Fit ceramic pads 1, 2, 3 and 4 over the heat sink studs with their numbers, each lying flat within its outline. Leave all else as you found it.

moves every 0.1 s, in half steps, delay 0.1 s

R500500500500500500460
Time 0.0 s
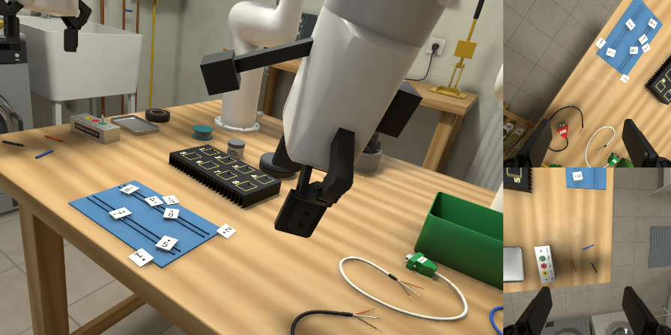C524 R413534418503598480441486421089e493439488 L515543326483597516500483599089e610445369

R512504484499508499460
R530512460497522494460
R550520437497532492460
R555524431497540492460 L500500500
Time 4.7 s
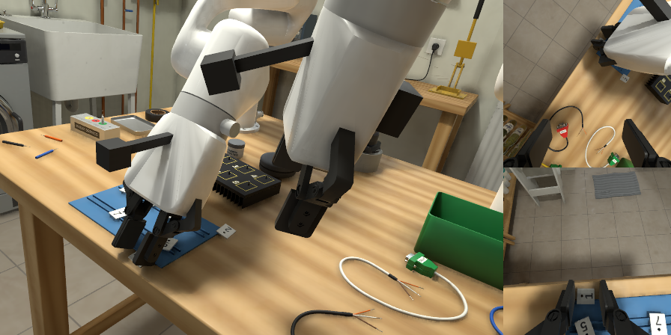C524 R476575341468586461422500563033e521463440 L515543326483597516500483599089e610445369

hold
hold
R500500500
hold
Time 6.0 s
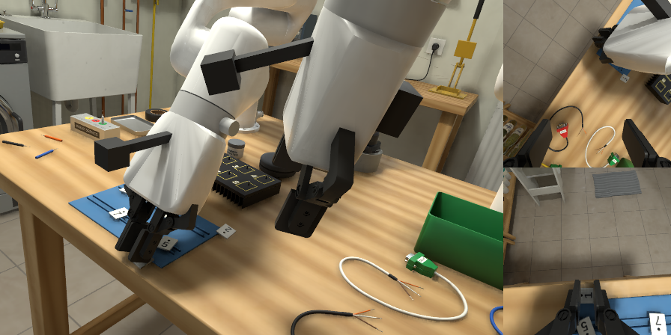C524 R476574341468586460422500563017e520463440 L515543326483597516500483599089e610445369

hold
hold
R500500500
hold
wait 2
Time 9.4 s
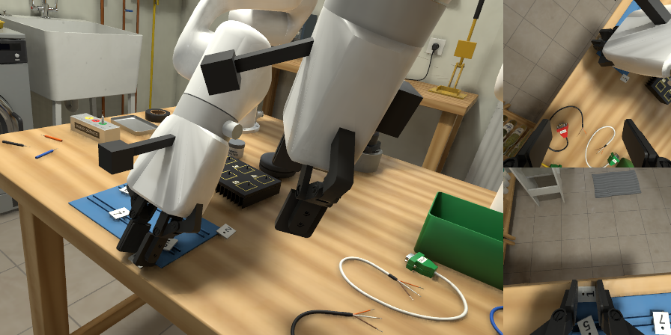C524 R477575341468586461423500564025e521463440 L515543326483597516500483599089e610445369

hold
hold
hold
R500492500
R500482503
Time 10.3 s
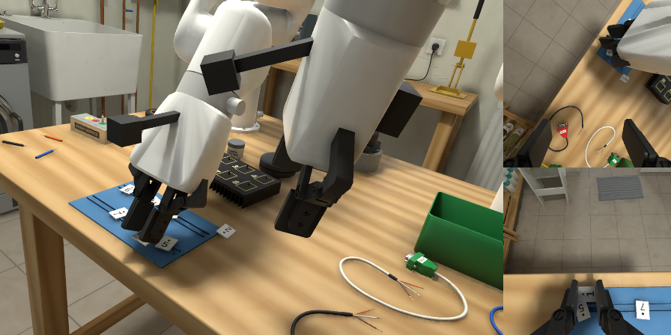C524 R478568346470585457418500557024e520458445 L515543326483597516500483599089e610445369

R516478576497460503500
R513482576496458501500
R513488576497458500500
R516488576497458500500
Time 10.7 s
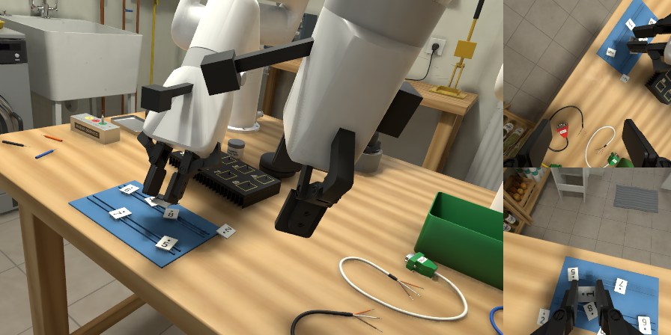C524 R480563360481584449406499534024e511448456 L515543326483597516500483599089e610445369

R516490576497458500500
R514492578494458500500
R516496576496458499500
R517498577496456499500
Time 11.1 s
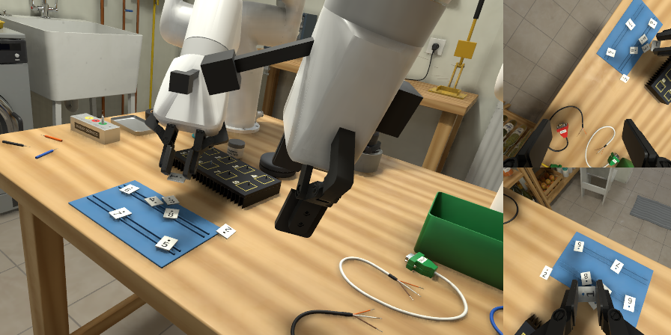C524 R483561376496582443400498504024e497442469 L515543326483597516500483599089e610445369

R517500577496458499500
R517504580497456497500
R516506579497458497500
R510506579497458497500
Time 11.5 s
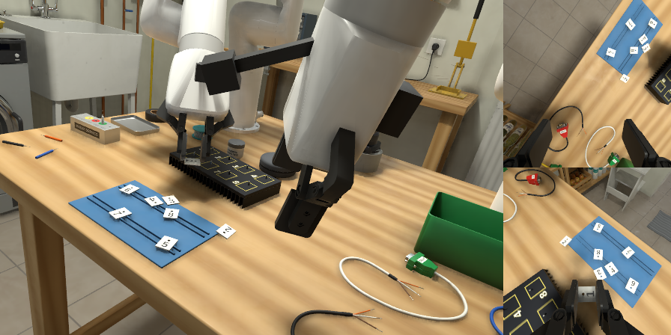C524 R486560389510580441402497480024e493441474 L515543326483597516500483599089e610445369

R514510580497458497500
R511508578497458497500
R513510579497458497500
R510512579499458499500
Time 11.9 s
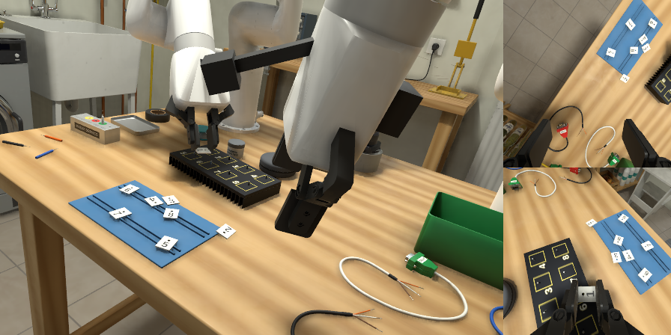C524 R488561406528578444412497452024e488442474 L515543326483597516500483599089e610445369

R510514579500458497500
R510518573499458496500
R507522559499466496500e467520462
R505524544500476497500
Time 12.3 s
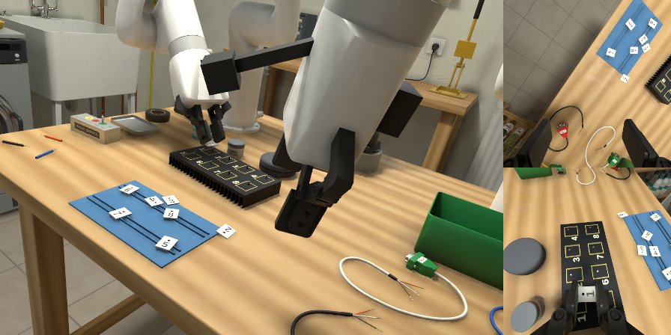C524 R490563419541577451426497433024e483444472 L515543326483597516500483599089e610445369

R502518524500486500500
hold
hold
hold
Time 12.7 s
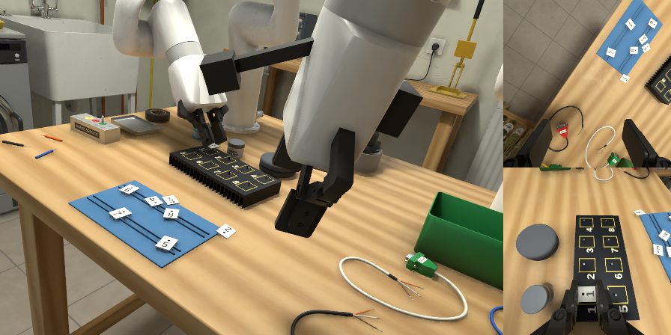C524 R491566423546577455432497427024e480446467 L515543326483597516500483599089e610445369

hold
R496504501
R493506502
hold
R497504500
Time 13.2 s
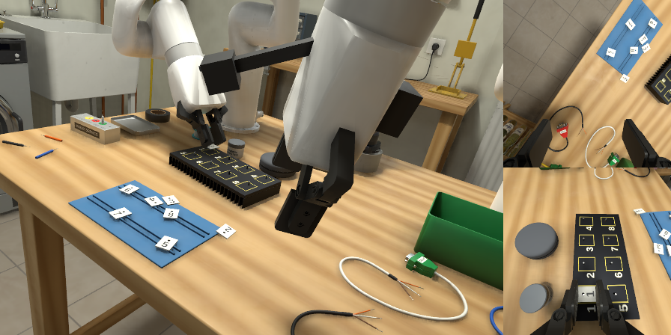C524 R490567423546577455432497427024e479447467 L515543326483597516500483599089e610445369

R500504500
R500506500
R500506500
hold
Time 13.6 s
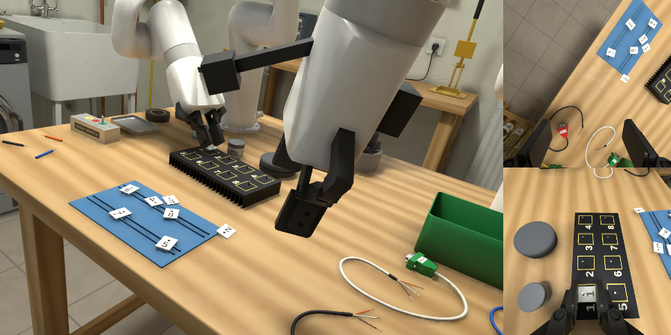C524 R490567423546576455432497427024e478447466 L515543326483597516500483599089e610445369

hold
R503504500
R503502500
R503504500
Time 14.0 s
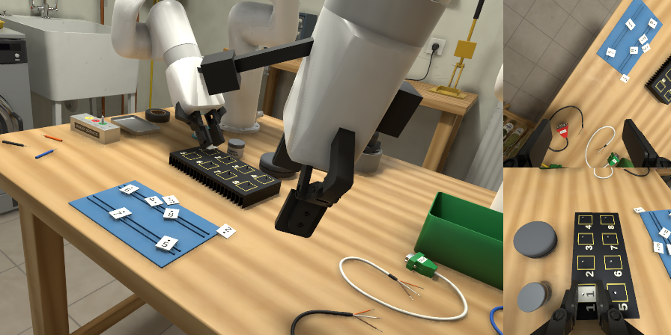C524 R490567423546576455432497427024e478447466 L515543326483597516500483599089e610445369

hold
R503506500
hold
hold
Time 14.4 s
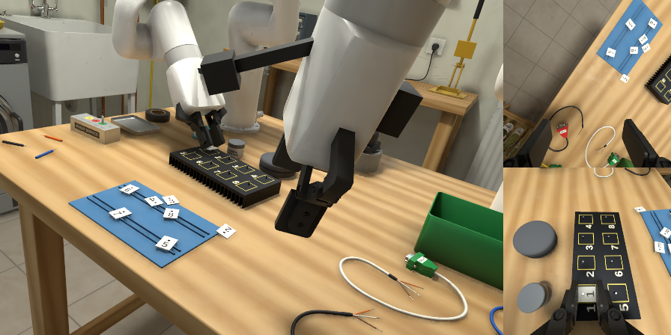C524 R490568423546577455432497427024e478447466 L515543326483597516500483599089e610445369

hold
R501502501
R501506501
R501508501
R501506499
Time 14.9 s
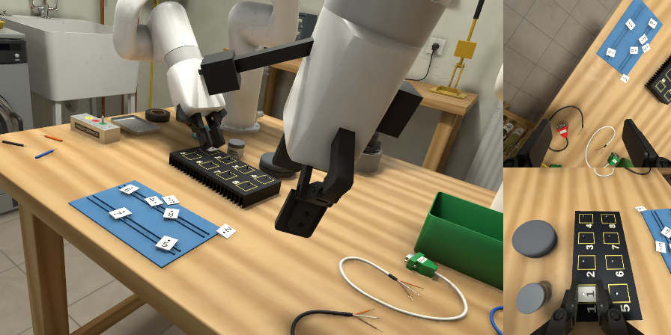C524 R490569423545577455432497427024e477448465 L515543326483597516500483599089e610445369

hold
hold
R501504499500500500510
R501504499500500500509
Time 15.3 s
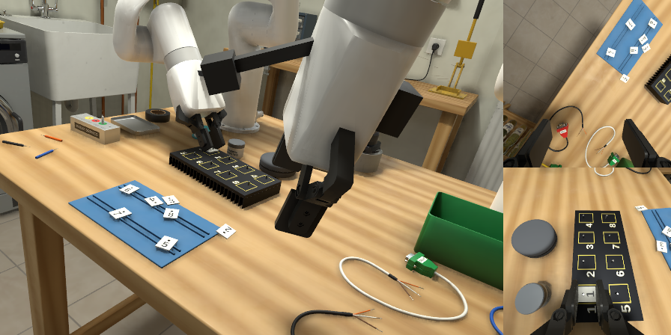C524 R490569423546577455432497427024e477448465 L515543326483597516500483599089e610445369

hold
hold
hold
hold
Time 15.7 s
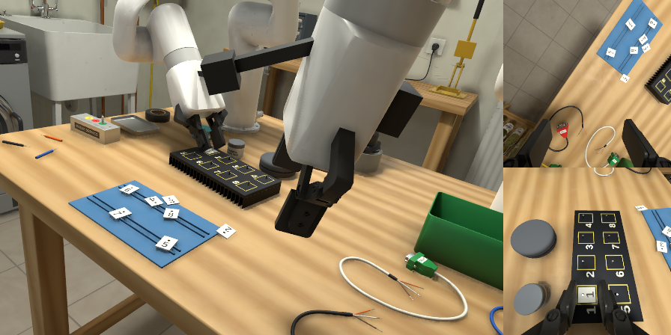C524 R490569423546577455432497427033e477448465 L515543326483597516500483599089e610445369

hold
hold
R501494501 L489514529497510509460
R499484501500502500540 L479528560493520516460
R487460510500502500540 L471542588492530523460
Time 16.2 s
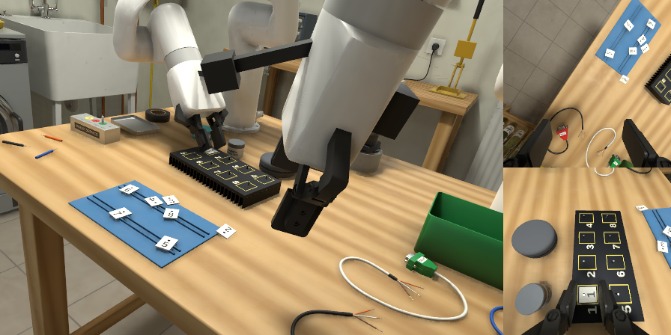C524 R491568423546577455432498427033e478447466 L513545331479597516507485599084e610444370

R469440523500500500540 L468544588492532526460
R447432541500500500540 L468552591493532527460
R430440555501498501536 L468556594493532527465
R418450565 L468562594495532528500
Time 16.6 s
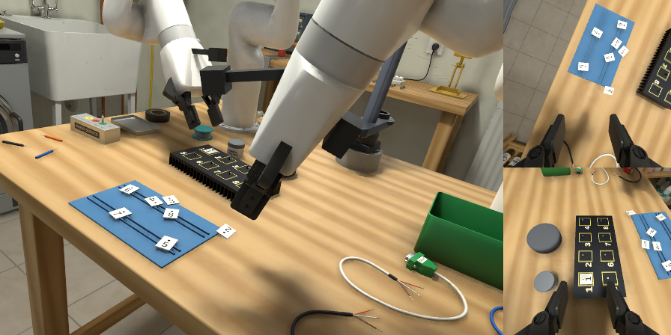C524 R482557430545577454431497427061e482443476 L507555348467593518529492595050e609444371

R415458568 L471564585498530528500
R412466571501500499500 L477568573500526523500
R412470571 L484562551500518517500
R412476568 L491542527
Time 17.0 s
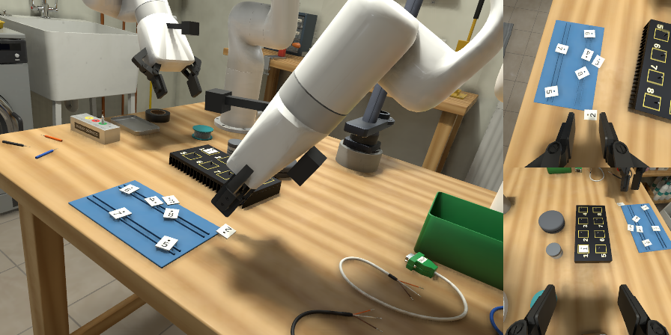C524 R466549443545577454431497427080e479444478 L502567362457587523546499589033e603449364

R422480561
R450490541 L496500501
R479496519
L499500501500502500500
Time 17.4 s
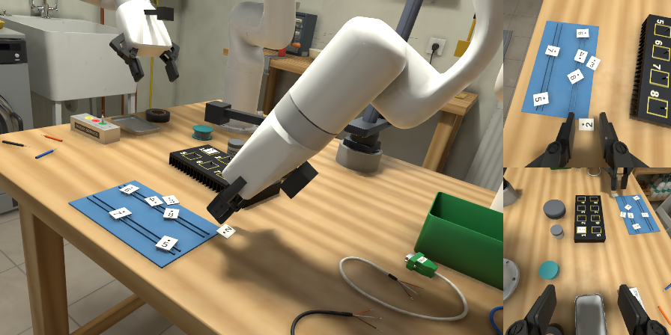C524 R455547451545577454431497427080e474446477 L502569363456587524547500588033e601451362

hold
hold
L501516499499502499500
L500528497497502497500
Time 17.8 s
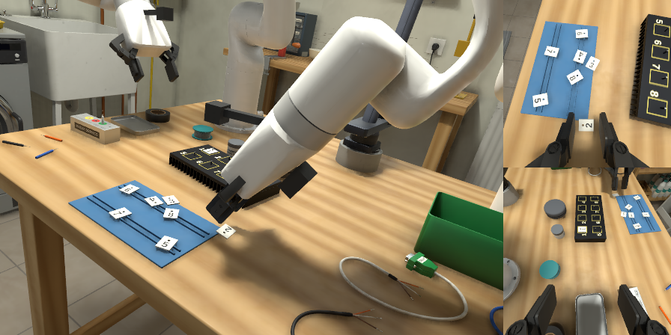C524 R455547451545577455432497427080e473446477 L501569363456587524548500588033e601451361

L501534499499502496500
L500522497
L501514499
L501510499
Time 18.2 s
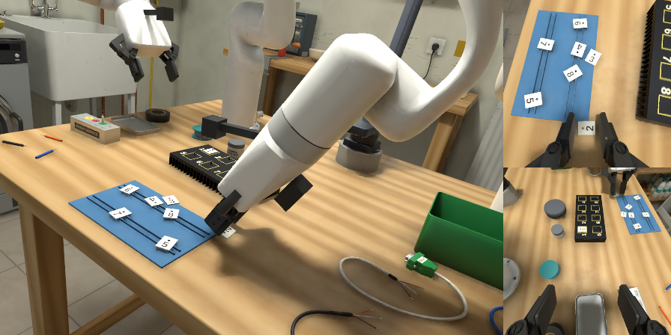C524 R455547451545577455432497427080e473446477 L502575363458588524549500587033e598453359

L500504500
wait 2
L500500500500500500491
L500500500
hold
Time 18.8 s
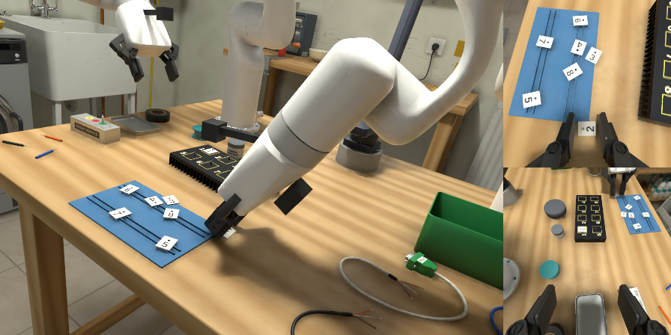C524 R455547451545577455432497427080e473446477 L502575363458588524549500587033e598454359

hold
hold
hold
L500500500500500500493
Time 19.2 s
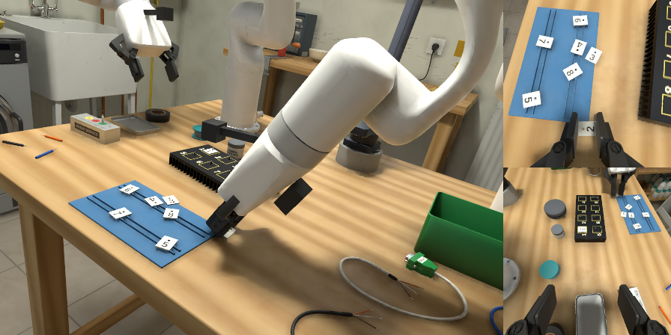C524 R455547451545577455432497427080e473446477 L502575363458588524549500587025e598454359

hold
hold
hold
hold
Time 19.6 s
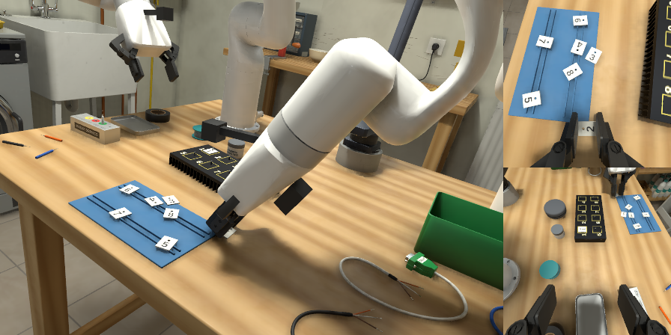C524 R455547451545577455432497427080e473446477 L502575363458588524549500587024e598454359

hold
L500492500
L499482501499498499500
L499468507499488499500
L499460516499474499500
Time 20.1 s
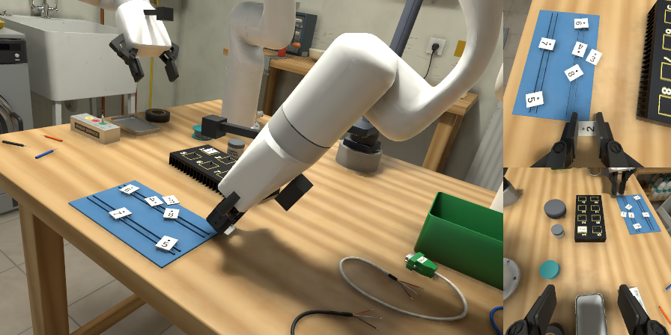C524 R455547451545577455432497427080e473446477 L501572363458588522547500589024e599452362

L498462523499464499500
L496470524499458499500
L499482524499458496500
L496486524497458497500
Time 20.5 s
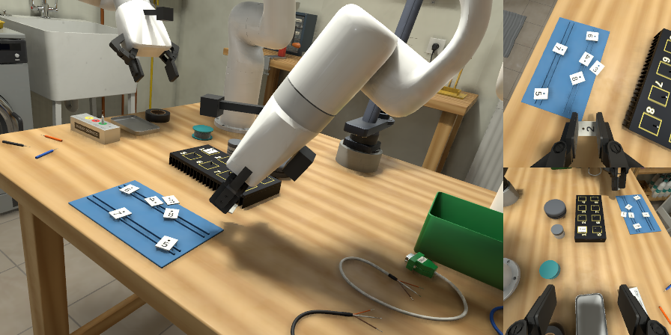C524 R455547451545577455432497427080e473446477 L501567367455588513526499597024e600448370

L496488524497458497500
L498490526499456499500
L499490524499456499500
L499492524500458497500
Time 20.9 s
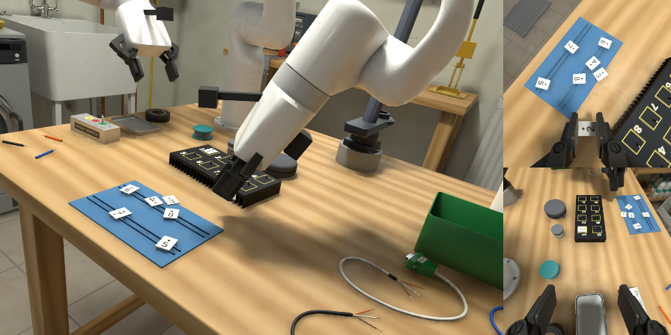C524 R455547451545577455432497427080e473446477 L501564372455589498494499600024e599446386

L498494523499458496500
L498494523499456496500
L498494526499456499500
L496494524499458499500
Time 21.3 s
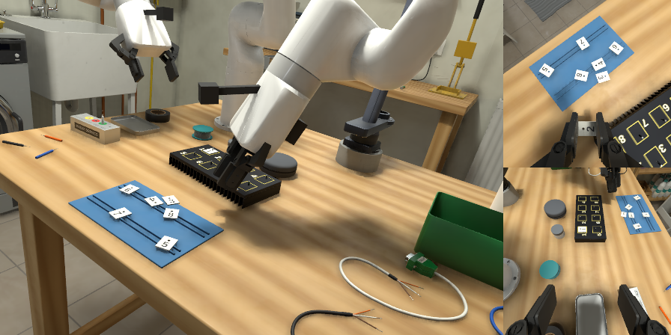C524 R455547451545577455432497427080e473446477 L500563377459590486467499594024e600447401

L498498523500458497500
L496496524500458497500
L498496526500456497500
L499496527500456497500
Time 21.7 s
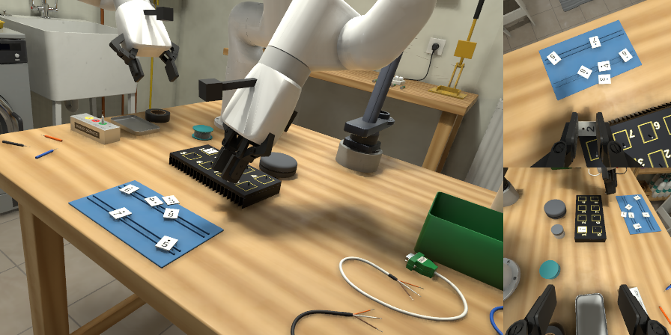C524 R455547451545577455432497427080e473446477 L500562381465591477445499583024e601449411

L501498525500456497500
L501498525500458497500
L501500525500458497500
L501500525503458497500
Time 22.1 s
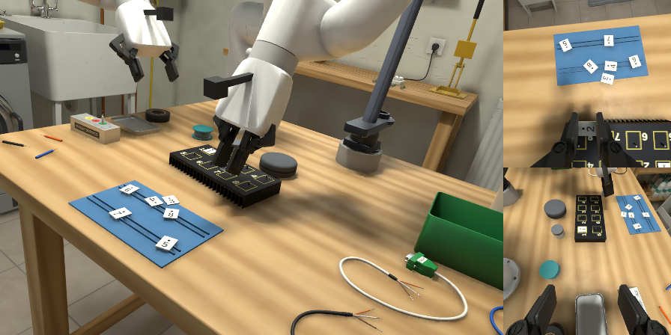C524 R455547451545577455432497427080e473446477 L500562386475591468421500562024e602455426

L501500525503458497500e497532544
L499498524503458497500
L501500528501458499500
L502500524501456499500
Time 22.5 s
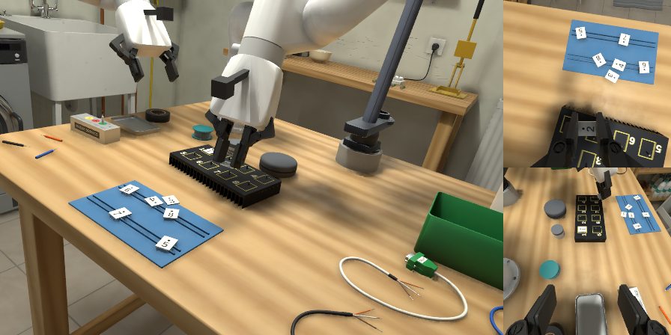C524 R455547451545577455432497427080e473446477 L500562391486592464407500537024e601461433

L502502527503458497500
L501502525504458499500
L499502524503456500500
L501502525503456500500
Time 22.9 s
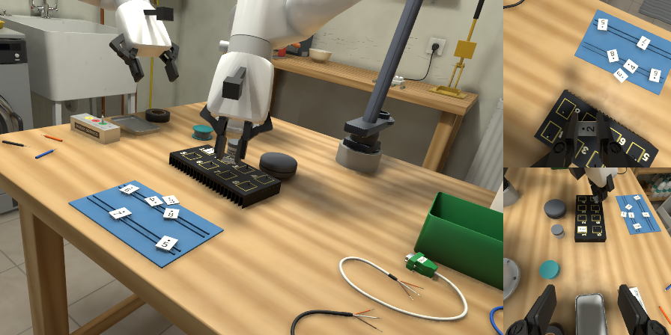C524 R455547451545577455432497427080e473446477 L500562396497593463400500509024e599466437

L501502528503458500500
L503502525504458499500
L502504527504458499500
L501504528503458500500
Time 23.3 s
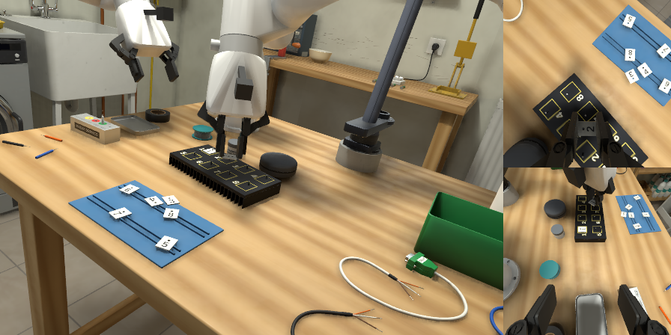C524 R455547451545577455432497427080e473446477 L500562401506594465401500484024e597469438

L502506527503458500500
L501504528503458500500
L502506527503458500500e480524503
L501506528503458500500
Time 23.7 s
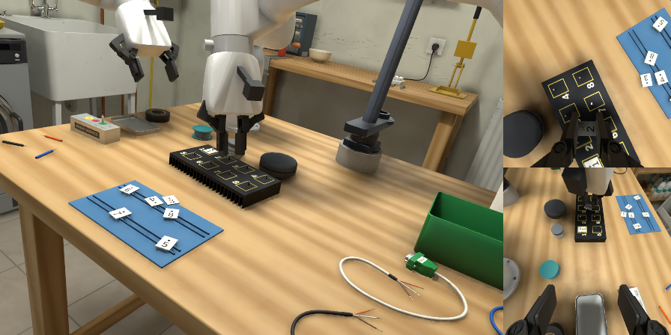C524 R455547451545577455432497427080e473446477 L500563406515594470410500457024e593473439

L502508530503458500500
L499510527501458501500
L502516524501462501500
L502520524501468501500
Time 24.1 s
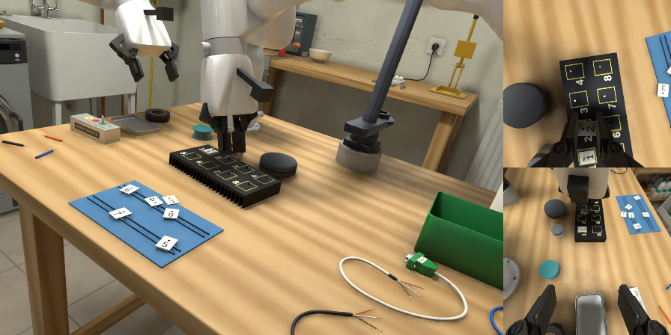C524 R455547451545577455432497427080e473446477 L501566412522595476427500432024e589478439

L500512511501480501500
hold
L499500501
hold
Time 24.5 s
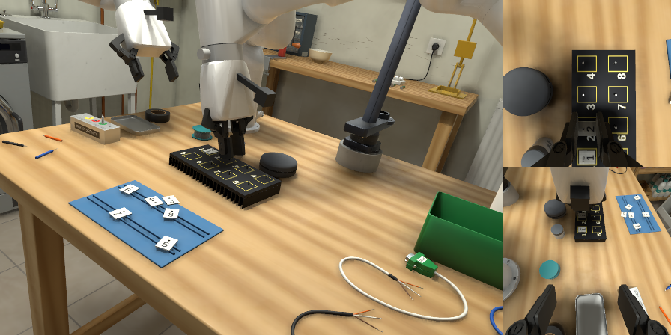C524 R455547451545577455432497427080e473446477 L501567414523595479433500426024e588479439

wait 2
L499502501
L499504501
L499506501
hold
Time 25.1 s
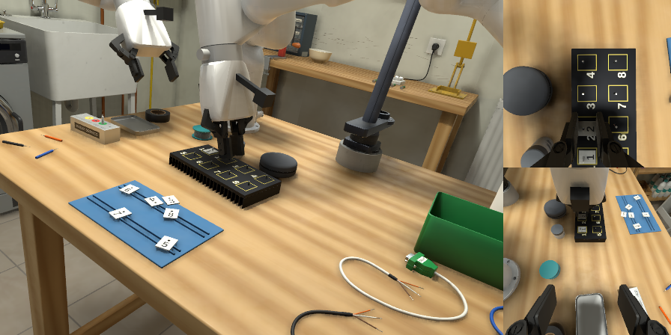C524 R455547451545577455432497427080e473446477 L500568414524595479433500426024e588479439

hold
L501504499
hold
hold
L503506500500498500500
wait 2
L501504499
